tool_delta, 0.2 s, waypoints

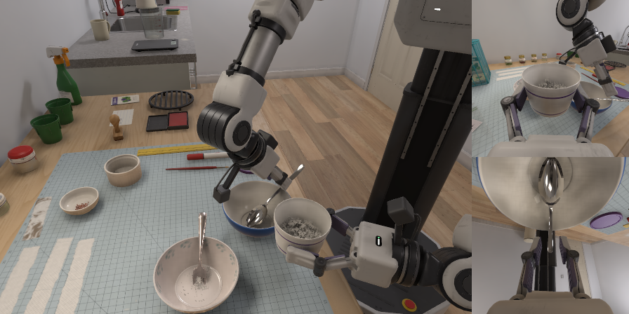R 85 402 504, 47 78 40, -66 1 75, 33. L 95 363 320, -93 0 36, 36 0 93, 76. Camera 514, 0 57 82, 100 1 0

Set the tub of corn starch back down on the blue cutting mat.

R491496472488512481521 L500500500500500500489
